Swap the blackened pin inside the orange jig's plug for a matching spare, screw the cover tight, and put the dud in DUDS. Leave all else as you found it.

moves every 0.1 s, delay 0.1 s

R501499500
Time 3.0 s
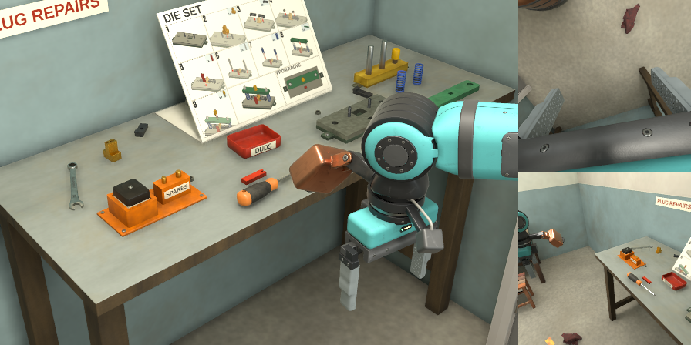C533 R544663426500600500415500448110

B503500500
B510502500
R501499500 B521504501
B532505501
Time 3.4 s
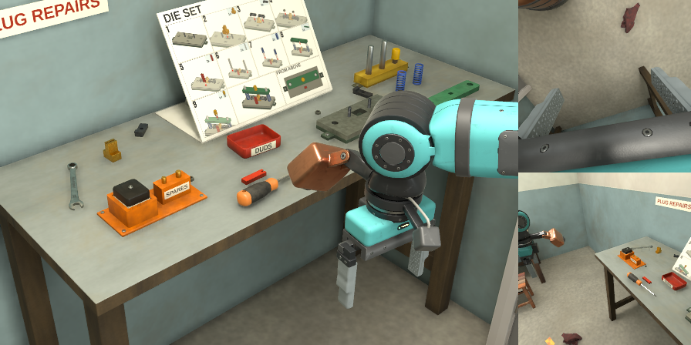C533 R541663428500600500415500448110

B542506501
B551508501
B559510501
B565511502
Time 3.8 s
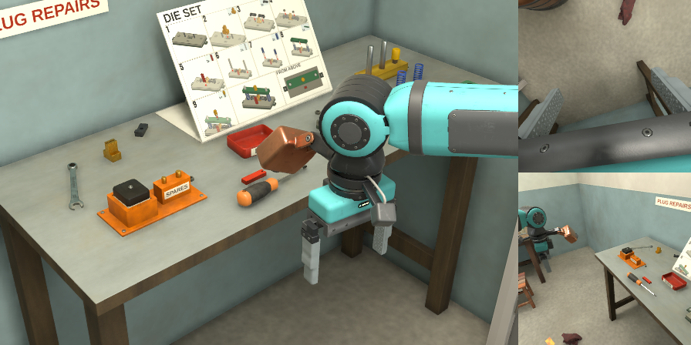C533 R528663443500600500415500447110

B569511502
B571511502
B572511501
B571512501
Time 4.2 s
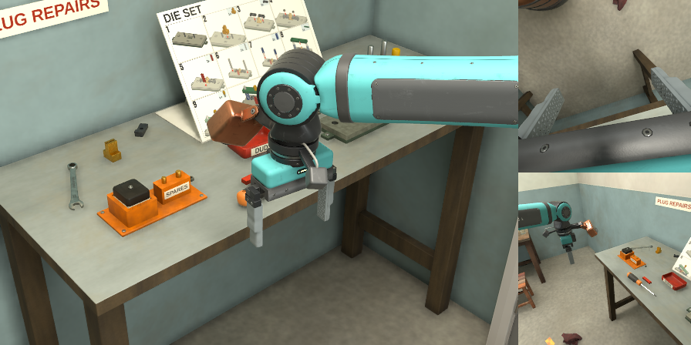C533 R509663464500600500415500447110

B569511502
B565510502
B558509502
B550508501
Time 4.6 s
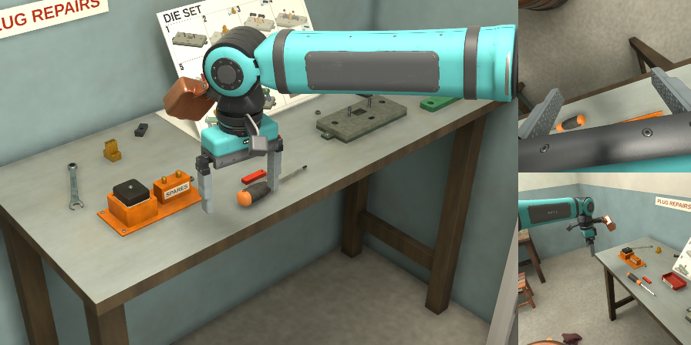C533 R491663483500600500415500447110

B542507501
B532505500
B522504500
B510502500
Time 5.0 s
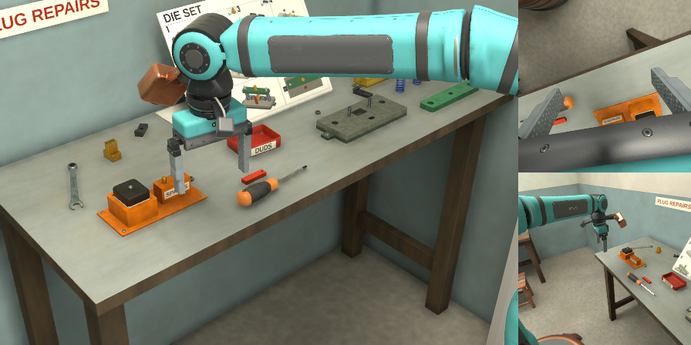C533 R482663494500600500415500447110

hold
hold
hold
hold
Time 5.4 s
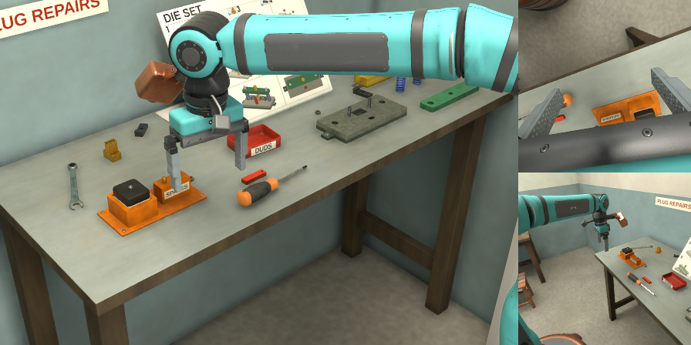C533 R482663494500600500416500447110

hold
hold
R497500503500502500460
R491503507500505500460
R481507515500511500460
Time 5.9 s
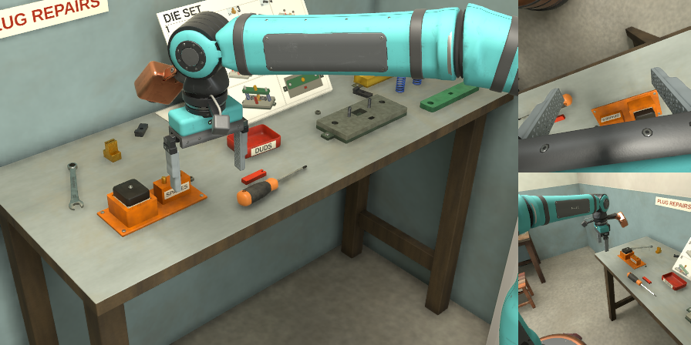C533 R481663494500600500415500447093

R471512523500516500460
R463515529500520500460
R458517533500523500478
R456517534500524500500
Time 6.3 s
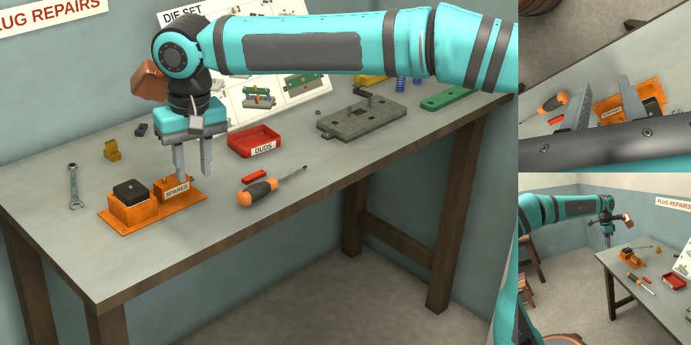C533 R471667502501600500407500463023

R456517534500525501500
R456517535501524501500
R456519535501524501500
R459522532500523500500
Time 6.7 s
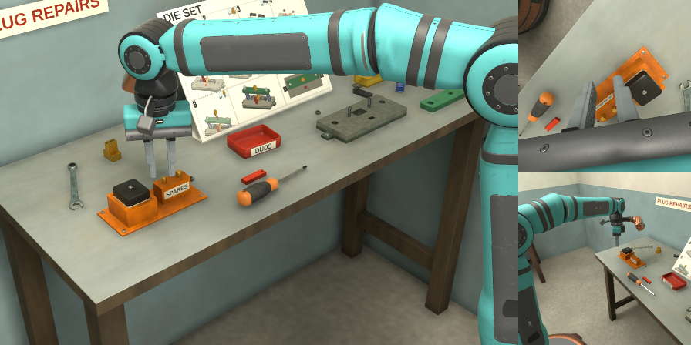C533 R456673513500600500400500491023

R463524528500521500500
R472522521500516500500
R482517515501511501500
R491510508
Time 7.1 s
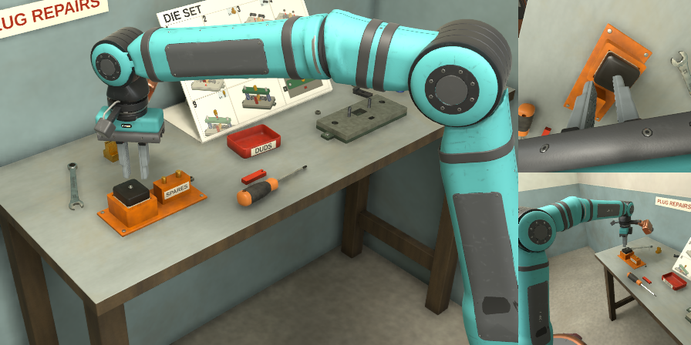C533 R444681523500600500401500514023

R497503503500503501500
R500500501500501500500
hold
hold
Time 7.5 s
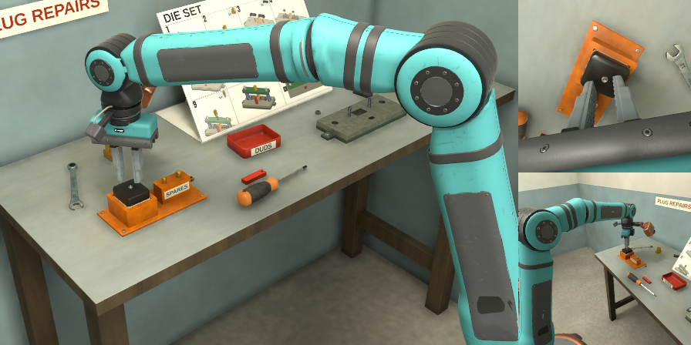C533 R442683524500600500402500518023

hold
R501498499
hold
R502496499
R502496499
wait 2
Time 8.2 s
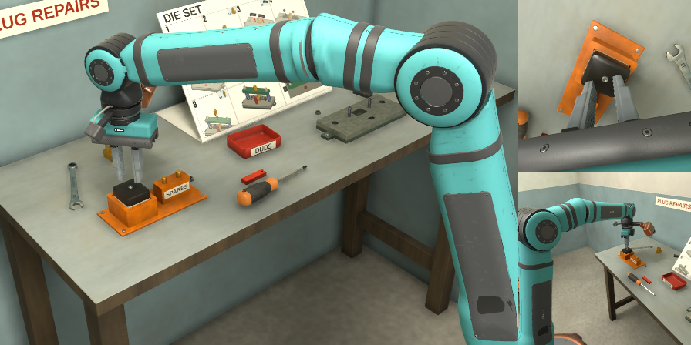C533 R443683524500600500402500518023

hold
R501499499500522500495
R501500499500545500500
R501501499500564500500
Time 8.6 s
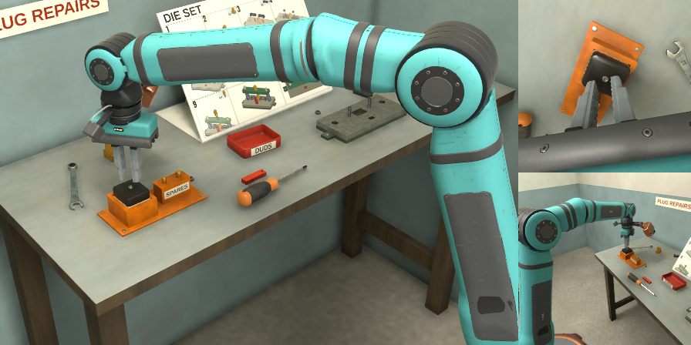C533 R443683524500600500407500536018

R501501499500569500500
R501501499500570500500
R501501499500570500500
R501501499500570500500
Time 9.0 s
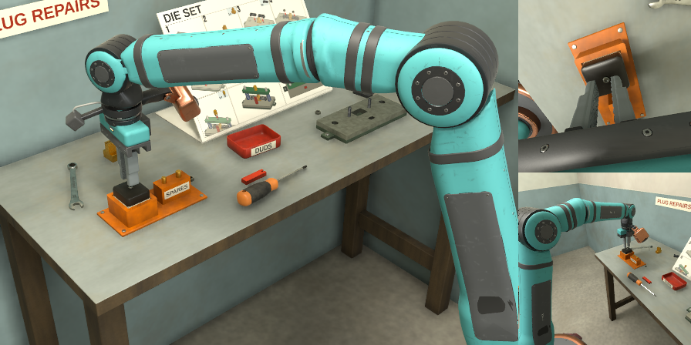C533 R442684523500600500461500592018

R501501499499567500500
R501500499499548500500
R501499500499526500500
hold
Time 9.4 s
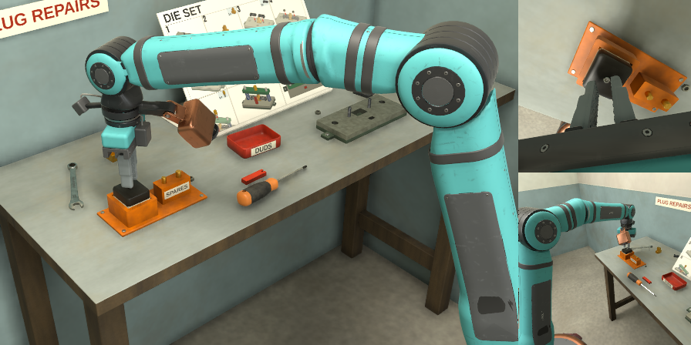C533 R442684523499600500521500598018

hold
R501499500500500500500
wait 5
R502500500
R502502501
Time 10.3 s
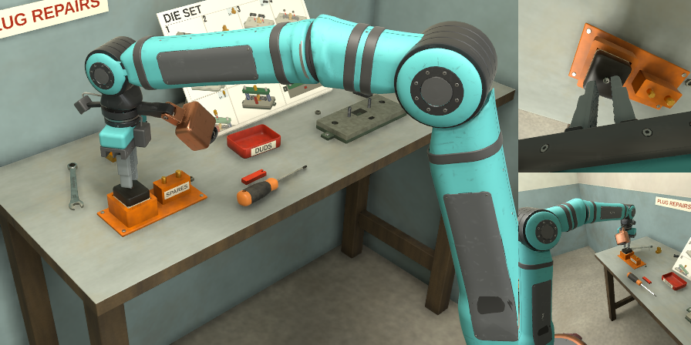C533 R442684523500600500522500598018

R502504501
R501505501
R501505500
R501504500
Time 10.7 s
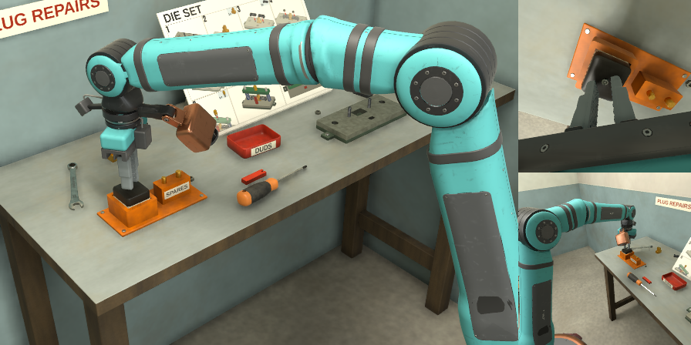C533 R442686524500600500522500598018

R502504500
R501504500
R501505500
R501504500
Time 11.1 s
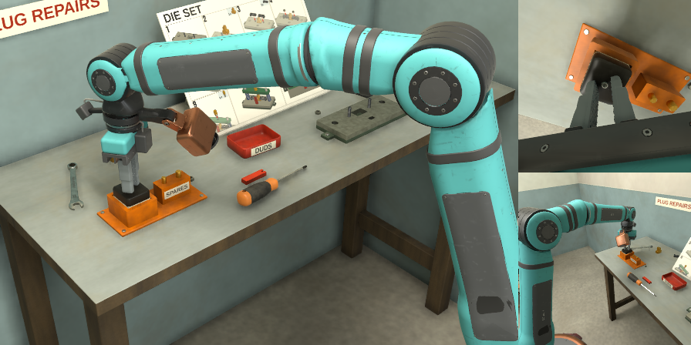C533 R442688524500600500522500598018

R501498500
hold
hold
hold
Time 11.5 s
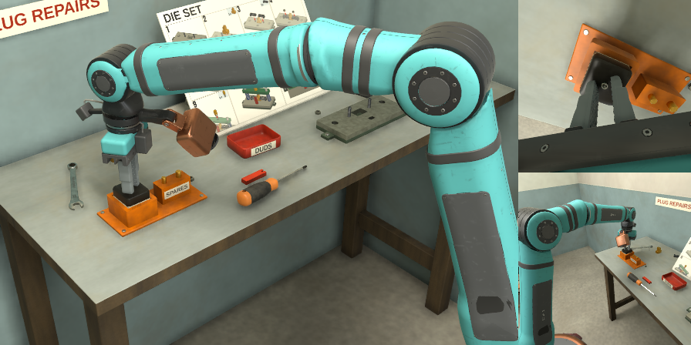C533 R442688524500600500522500598018

hold
hold
hold
R501498499500500500483
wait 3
R501499500500496500500
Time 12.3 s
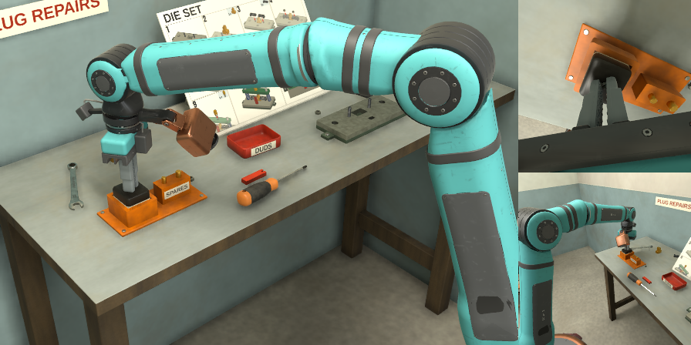C533 R442688524500600500522500598007

R501499500500477500500
R501499500500454500500
R501499499500436500500
R501499499500429500500
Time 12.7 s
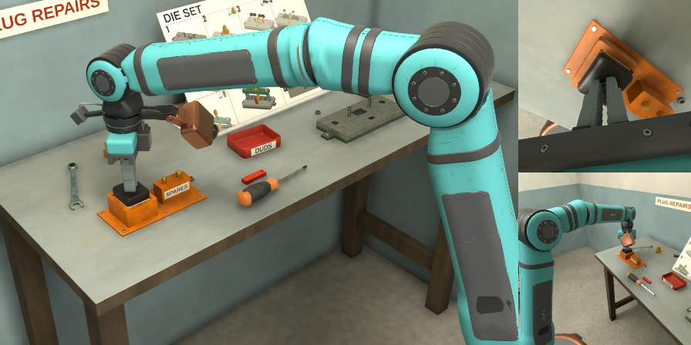C533 R442688524500600500482500598007

R501499499500428501500
R501498499500428501500
R501499499500428501500
R501499499500427501500
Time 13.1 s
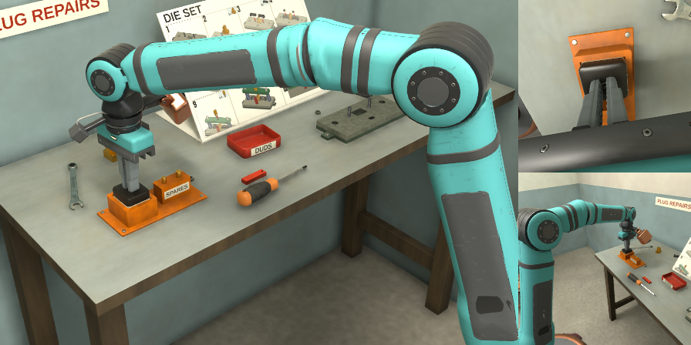C533 R442688524500600500415501553007

R501499499500427501500
R501499499500427501500
R502499499500427501500
R502499499500427501500
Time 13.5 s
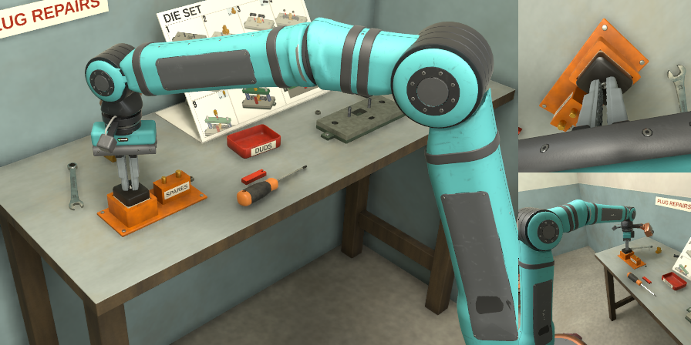C533 R442688524500600500404501473007

R502499499500427501500
R502499499499427500500
R502499499499428500500
R502499499499428500500
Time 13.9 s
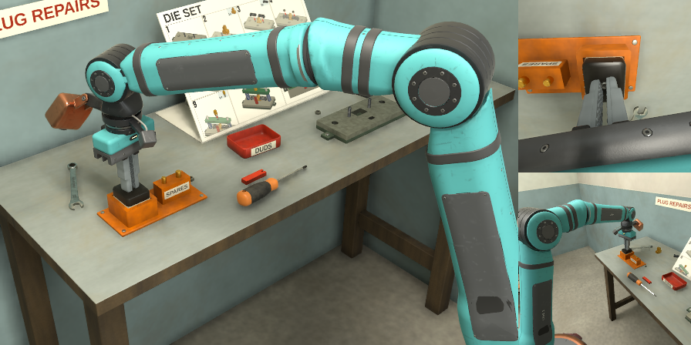C533 R442688524500600501456501410007

R502499499499428500500
R502499499499427500500
R502499499499427500500
R502499500500427500500
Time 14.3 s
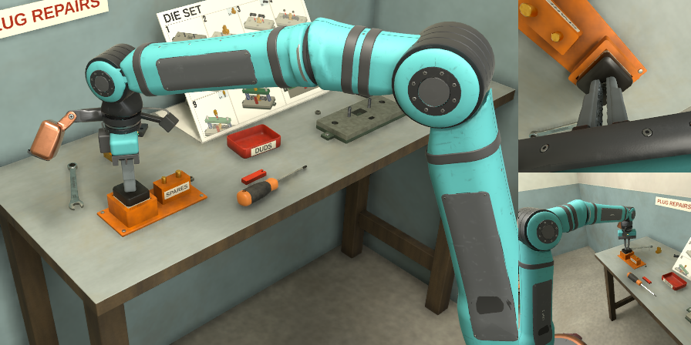C533 R442688524500600500537500407007

R502499500500427500500
R502499500500427500500
R502499500500427500500
R502499500500428500500
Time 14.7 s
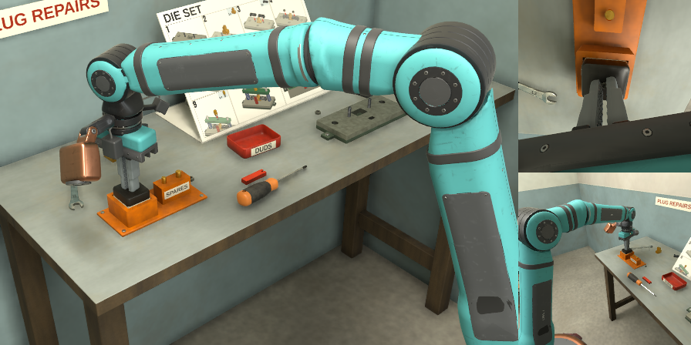C533 R442688524499600500594501466007

R501499500500428500500
R501499500500427499500
R501499500500427499500
R501499500500431500500
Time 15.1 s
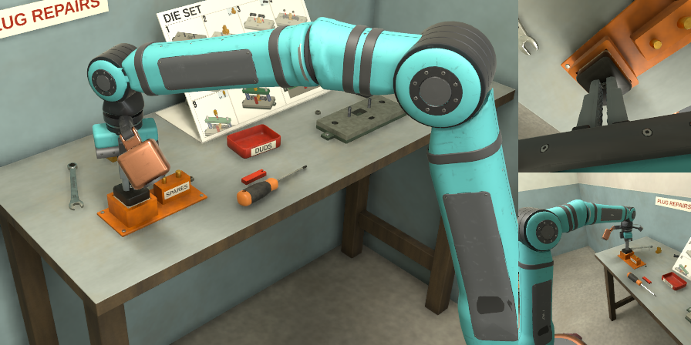C533 R442688524500600500588500547007

R501499499500451500500
R501499499500473500500
hold
hold
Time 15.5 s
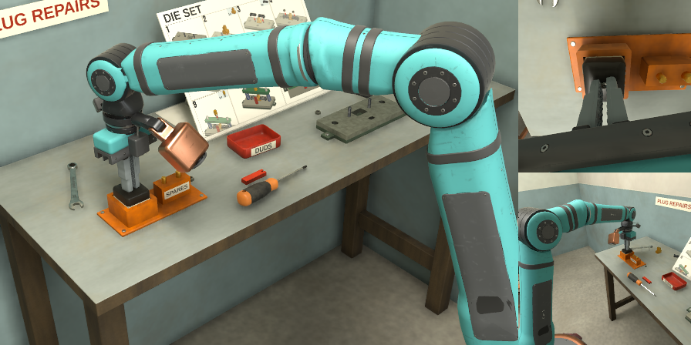C533 R442688524500600500560500580007

hold
hold
R501499500500500500510
R501499500500500500508
hold
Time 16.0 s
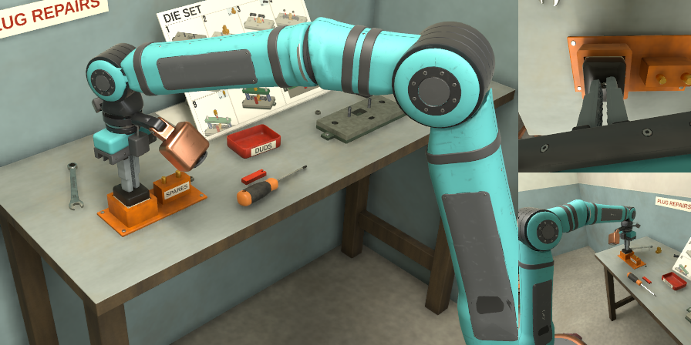C533 R442688524500600500560500580015

hold
R502498500500513500500
R502498500500535500500
R501498500500556500500
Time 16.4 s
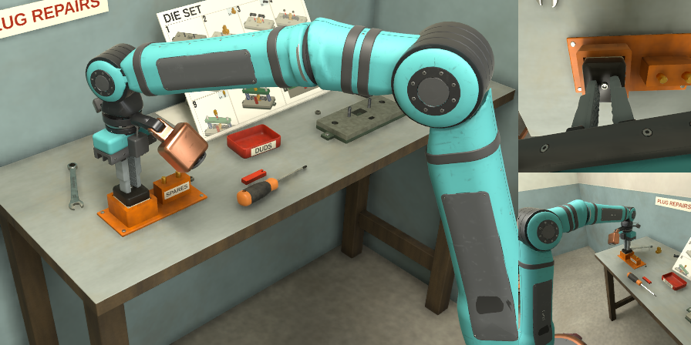C533 R442688524500600500570500572015

R501498499500568500500
R501498499500572500500
R501498499500573500500
R501498500500573500500
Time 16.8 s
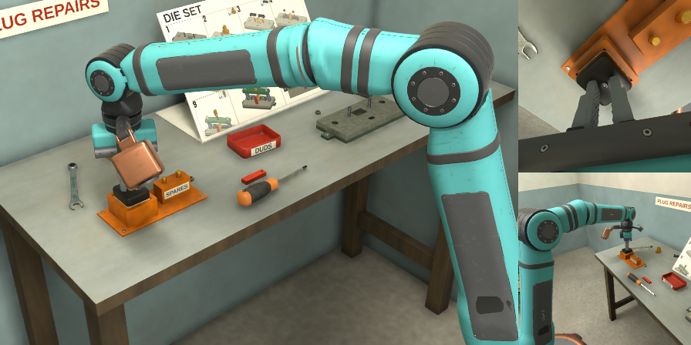C533 R442688524500600500600500500015

R501499500500573501500
R502499500500573501500
R502499500500573501500
R501498500500572500500
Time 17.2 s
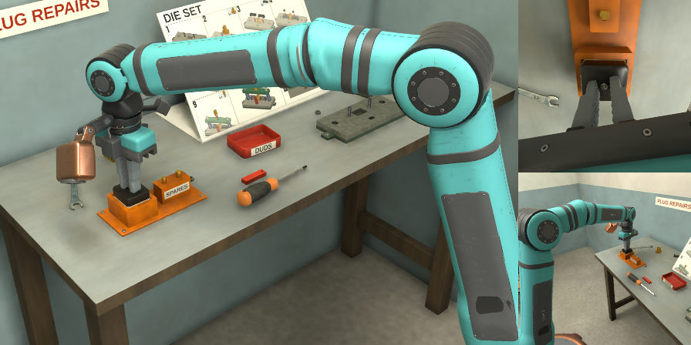C533 R443688524500600500567500426015

R501498500500572500500
R501498500500572500500
R502498499501573500500
R501498499501573500500
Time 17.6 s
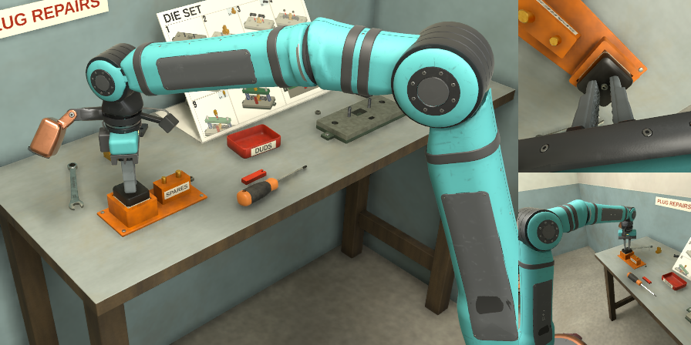C533 R442688524500600499490499400015

R501499499501573500500
R501499500500573500500
R501499500500573500500
R501498500500573500500
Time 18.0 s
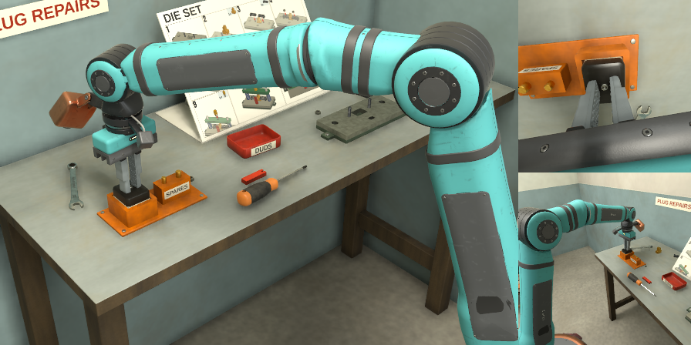C533 R442688524500600499419500441015

R501498499500572500500
R501498499500572500500
R501498500500573500500
R501499500500573499500
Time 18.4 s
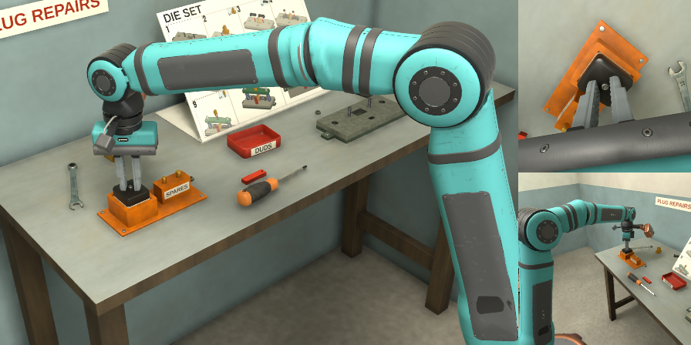C533 R442688524499600499402499520015

R501499500500573499500
R501499500500572499500
R501498500500573499500
R501498500500573499500
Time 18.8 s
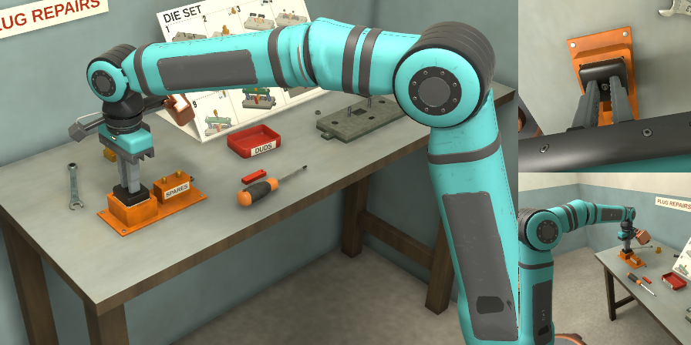C533 R442688524500600500449500586015

R501498500500573500500
R501499499500560500500
R502499499500538500500
hold
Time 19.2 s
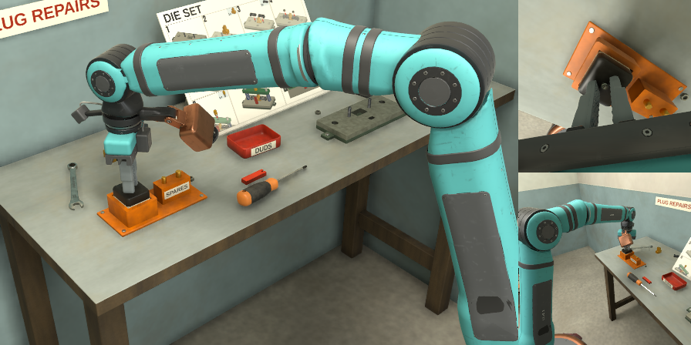C533 R442688524500600501519500598015

hold
R501498500499500500485
hold
hold
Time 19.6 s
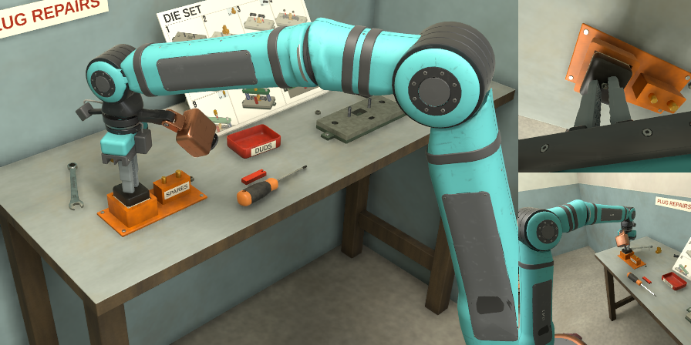C533 R442688524500600500522500597008

hold
R501498500500487500500
R501498500500465501500
R501498500500444501500
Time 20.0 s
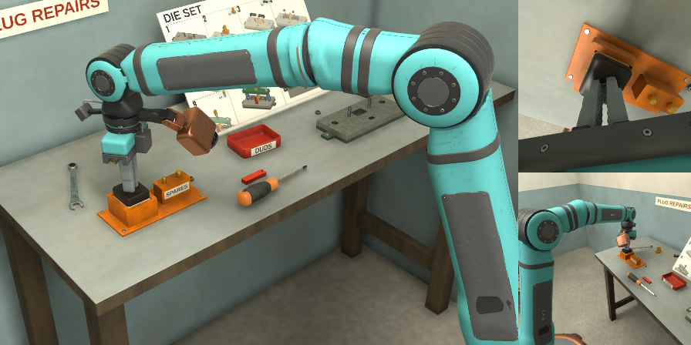C533 R442688524500600499510500600008

R501498500500432501500
R501498499501429501500
R501498499501428501500
R501498499501427501500
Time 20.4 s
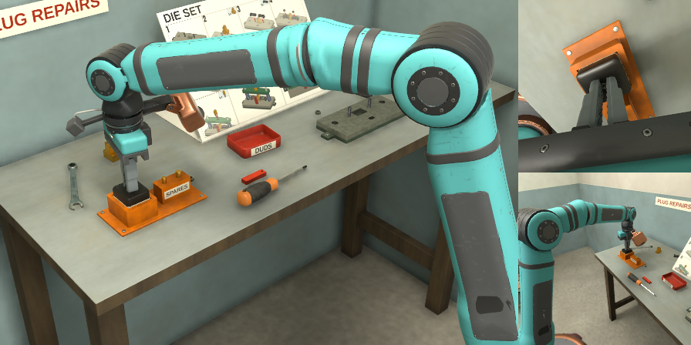C533 R442688524500600500436500577008

R501498499500427501500
R501498499500427501500
R501498499500427501500
R501498499500427501500
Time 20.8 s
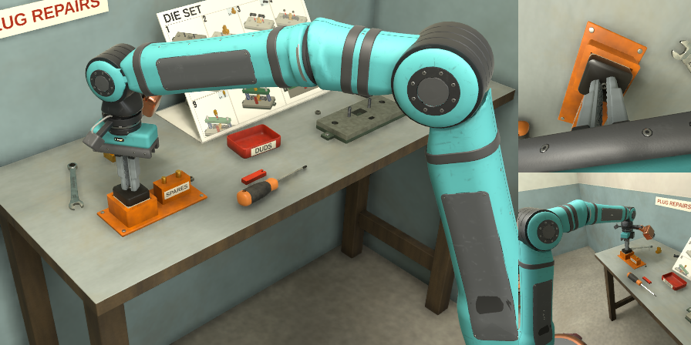C533 R442688524500600500400500504008

R502498499500427501500
R502498499499428501500
R502498499499428500500
R502498499499428500500
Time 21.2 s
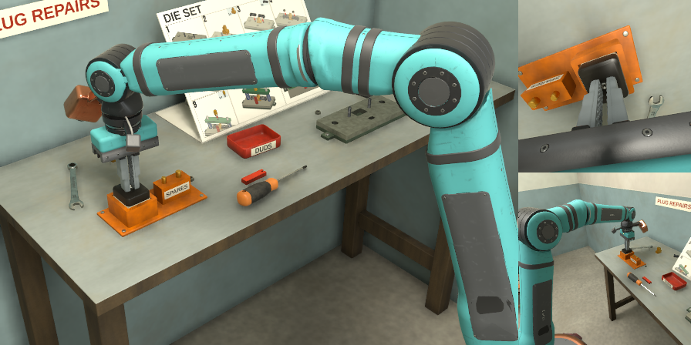C533 R442688524500600500430500428008

R502498499499427500500
R502498499499427500500
R502498499499427500500
R502498499500427500500
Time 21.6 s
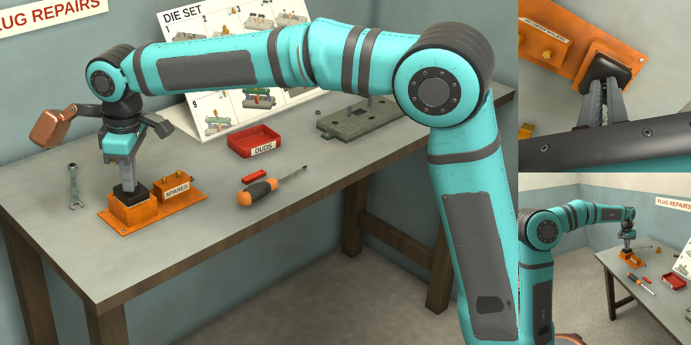C533 R442688524500600500507500400008

R502498500500427500500
R502498500500427500500
R502498500499428499500
R502498500499428499500
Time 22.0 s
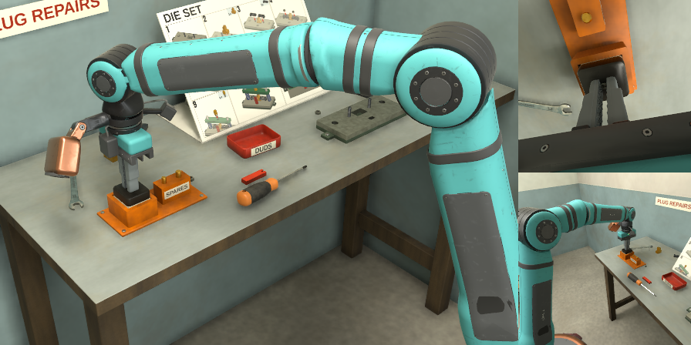C533 R442688524499600500579501438008

R501498500500428499500
R501498500500427500500
R501498500500427500500
R501498500500427500500
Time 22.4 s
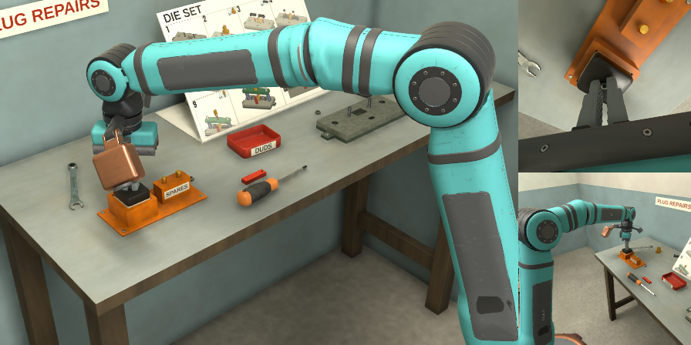C533 R442688524500600500599500517008

R501498499500427500500
R501498499501440500500
R501498499501462500500
hold
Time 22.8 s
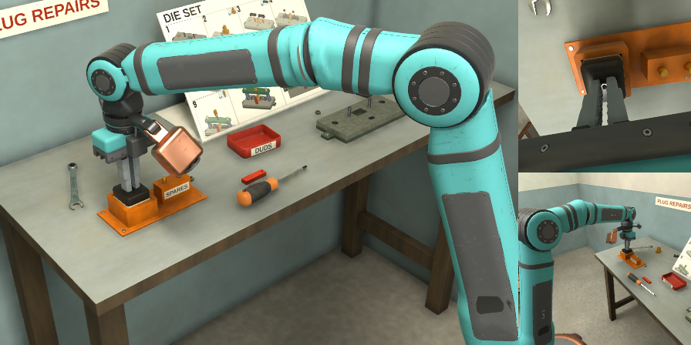C533 R442688524500600500564500577008

hold
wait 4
R501498501
hold
hold
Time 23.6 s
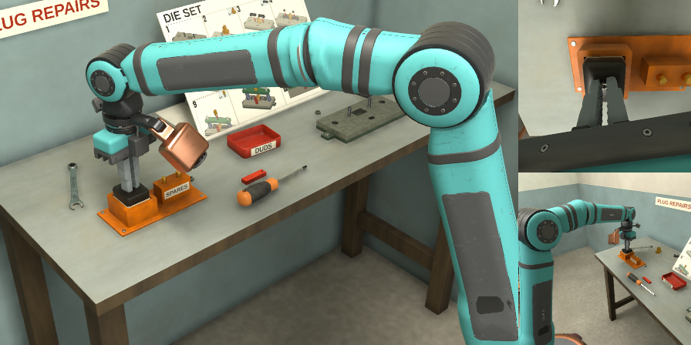C533 R442688524500600500561500580008

hold
R501498500500500500510
R501498500500500500507
hold
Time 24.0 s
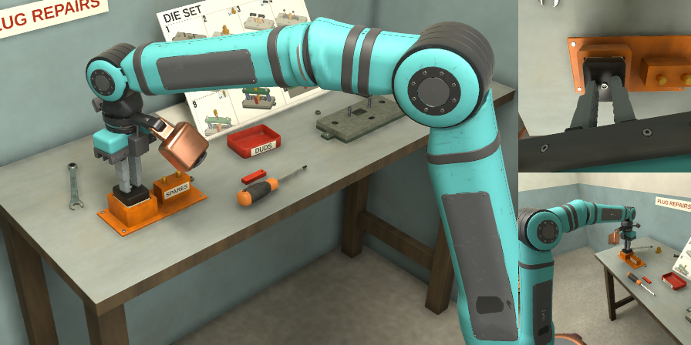C533 R442687524500600500561500580015

hold
R502499500500512500500
R502499500500534500500
R502499500500556500500
R501498499500568500500
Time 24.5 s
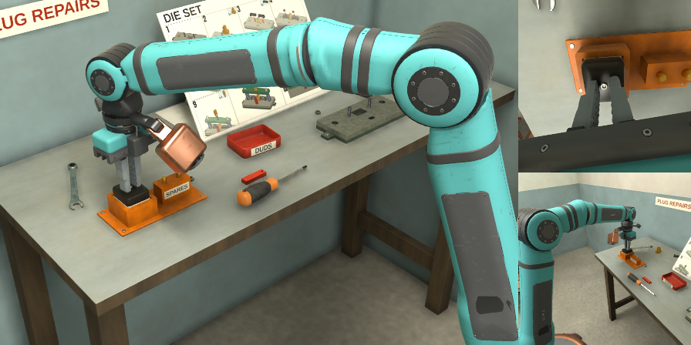C533 R442688524500600500575500566015

R501498499500572500500
R501498500500573500500
R501499500500573500500
R501499500500573501500
